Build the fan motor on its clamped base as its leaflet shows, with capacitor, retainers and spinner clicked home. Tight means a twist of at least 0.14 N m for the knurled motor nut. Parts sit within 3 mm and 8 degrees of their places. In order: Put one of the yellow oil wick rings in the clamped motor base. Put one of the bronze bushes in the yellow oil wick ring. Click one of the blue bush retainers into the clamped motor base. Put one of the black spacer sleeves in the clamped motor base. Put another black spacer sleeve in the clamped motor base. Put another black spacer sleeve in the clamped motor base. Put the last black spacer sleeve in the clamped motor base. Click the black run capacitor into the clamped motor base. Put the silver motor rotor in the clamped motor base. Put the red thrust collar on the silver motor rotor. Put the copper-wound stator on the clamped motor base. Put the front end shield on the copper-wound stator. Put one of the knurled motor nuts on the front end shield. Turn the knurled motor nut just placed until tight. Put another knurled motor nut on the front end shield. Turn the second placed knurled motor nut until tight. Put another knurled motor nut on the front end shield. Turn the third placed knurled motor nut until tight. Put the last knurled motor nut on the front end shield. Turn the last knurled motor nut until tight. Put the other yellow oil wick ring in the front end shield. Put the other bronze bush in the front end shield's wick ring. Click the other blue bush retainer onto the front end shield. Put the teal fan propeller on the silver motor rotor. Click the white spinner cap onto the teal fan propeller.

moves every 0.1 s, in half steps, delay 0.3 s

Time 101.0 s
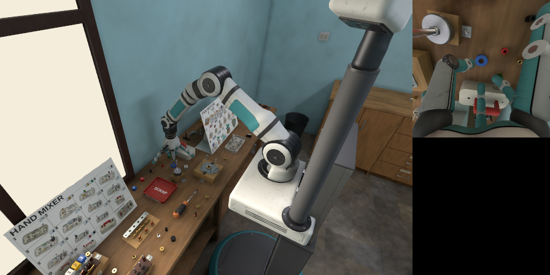C536 R454718497500600500475500597047t500469647i613463629m518526647r481525647l387463629e512581454

R503530499
R502522501
R502518501
R502514501
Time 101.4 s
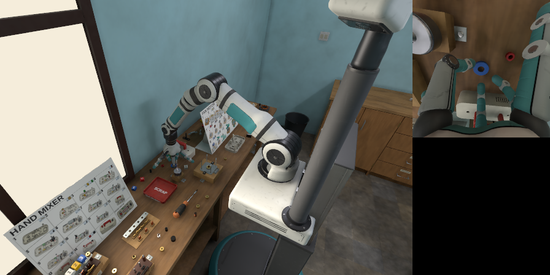C536 R454729497500600500478500597047t500469647i613463629m518526647r481525646l387463629e508589457

hold
R503500499
Rt500502500m499499500r501499500
Rt500505500m497496500r503496500
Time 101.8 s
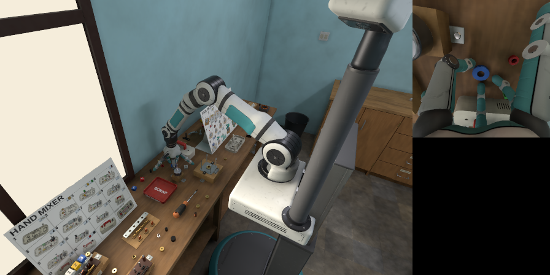C536 R454733497500600500477500597047t500469647i613463629m518526646r481525646l387463629e507592458

Rt500505500
Rt500505500m497496500r503496500
Rt500505500m497496500r503496500
Rt500505500m497496500r503496500
